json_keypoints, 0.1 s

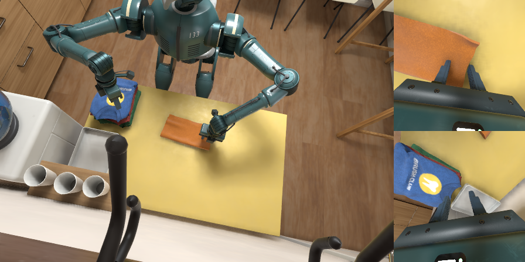R 435 -199 972, 18 0 -98, 70 71 12, 44. L 444 212 776, 0 -11 -99, 7 99 -11, 41. Base. Camera 776 159 1796, -33 -1 -94, -19 98 6
{"right": {"points": [413.9, -198.4, 1090.6, 412.7, -221.6, 968.5, 457.6, -176.1, 976.4]}, "left": {"points": [444.0, 224.2, 895.1, 446.2, 241.8, 772.5, 441.8, 181.2, 778.9]}, "base": [0.0, 0.0, 0.000]}

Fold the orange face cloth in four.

{"right": {"points": [414.4, -198.2, 1090.3, 413.1, -221.5, 968.2, 458.0, -175.9, 976.1]}, "left": {"points": [444.4, 222.6, 892.1, 445.9, 237.6, 769.9, 441.9, 183.1, 775.5]}, "base": [0.0, -0.1, 0.000]}
